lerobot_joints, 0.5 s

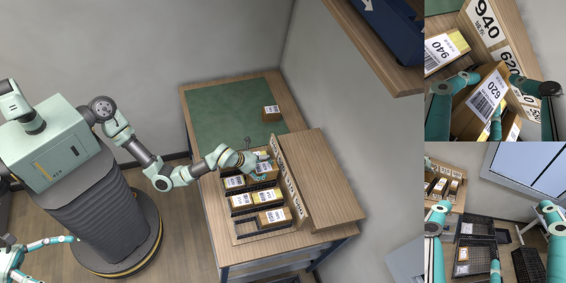R joints 73 56 -27 132 -128 88 -81, 484 -182 483, 73 58 -35, 61 -79 -5, 142, tips 0 -82 147, 71 41 147, -71 41 147. L joints 46 4 40 92 117 92 -23, 573 591 166, 41 65 -64, 33 55 77, 54, tips 0 33 147, 32 -17 147, -32 -17 147. Torso joints 384. Base. Camera 883 -16 1317, -40 39 -83, 70 71 -1
{"right_j1.pos": 73.2, "right_j2.pos": 56.1, "right_j3.pos": -26.7, "right_j4.pos": 132.0, "right_j5.pos": -127.7, "right_j6.pos": 88.0, "right_j7.pos": -80.5, "right_grip.pos": 100, "right_thumb_x.pos": 0.0, "right_thumb_y.pos": -81.8, "right_thumb_z.pos": 146.7, "right_index_x.pos": 70.7, "right_index_y.pos": 40.8, "right_index_z.pos": 146.7, "right_middle_x.pos": -70.7, "right_middle_y.pos": 40.8, "right_middle_z.pos": 146.7, "left_j1.pos": 45.8, "left_j2.pos": 3.5, "left_j3.pos": 39.7, "left_j4.pos": 92.4, "left_j5.pos": 116.6, "left_j6.pos": 92.1, "left_j7.pos": -22.9, "left_grip.pos": 38, "left_thumb_x.pos": 0.0, "left_thumb_y.pos": 33.4, "left_thumb_z.pos": 146.7, "left_index_x.pos": 31.9, "left_index_y.pos": -17.0, "left_index_z.pos": 146.9, "left_middle_x.pos": -31.8, "left_middle_y.pos": -17.3, "left_middle_z.pos": 147.0, "t1.pos": 383.7, "forward.pos": 0.0, "left.pos": 0.0, "turn_left.pos": 0.0}

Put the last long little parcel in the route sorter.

{"right_j1.pos": 73.2, "right_j2.pos": 56.1, "right_j3.pos": -26.6, "right_j4.pos": 132.0, "right_j5.pos": -127.7, "right_j6.pos": 88.0, "right_j7.pos": -80.5, "right_grip.pos": 100, "right_thumb_x.pos": 0.0, "right_thumb_y.pos": -81.8, "right_thumb_z.pos": 146.7, "right_index_x.pos": 70.7, "right_index_y.pos": 40.8, "right_index_z.pos": 146.8, "right_middle_x.pos": -70.7, "right_middle_y.pos": 40.8, "right_middle_z.pos": 146.8, "left_j1.pos": 40.9, "left_j2.pos": 2.9, "left_j3.pos": 40.7, "left_j4.pos": 88.8, "left_j5.pos": 121.6, "left_j6.pos": 83.5, "left_j7.pos": -15.5, "left_grip.pos": 28, "left_thumb_x.pos": 0.0, "left_thumb_y.pos": 34.2, "left_thumb_z.pos": 146.6, "left_index_x.pos": -0.1, "left_index_y.pos": -12.0, "left_index_z.pos": 134.9, "left_middle_x.pos": -0.3, "left_middle_y.pos": -11.4, "left_middle_z.pos": 135.5, "t1.pos": 383.7, "forward.pos": 0.0, "left.pos": 0.0, "turn_left.pos": 0.0}
